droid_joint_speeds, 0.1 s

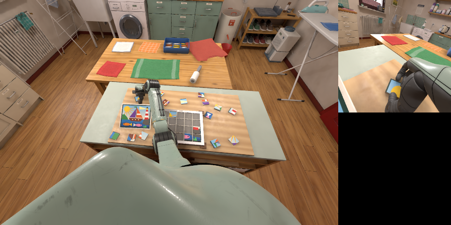R joints -59 35 67 23 -67 -4, 352 668 17, -32 13 -94, 39 92 0, 23, tips 22 27 129, 22 86 130, 8 52 90, -13 48 79. Torso joints 588. Base. Head 46 55. Camera 80 52 757, 39 41 -82, 72 -69 0

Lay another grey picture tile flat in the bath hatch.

[0.00, 0.00, -0.02, 0.00, 0.01, 0.00, 0.93, 0.000, -0.036, 0.003, -0.008, 0.075, 0.003, 0.000, 0.000, 0.000, 0.000, 0.000, 0.000, 0.000, 0.000, 0.000, 0.00, 0.00, 0.00]
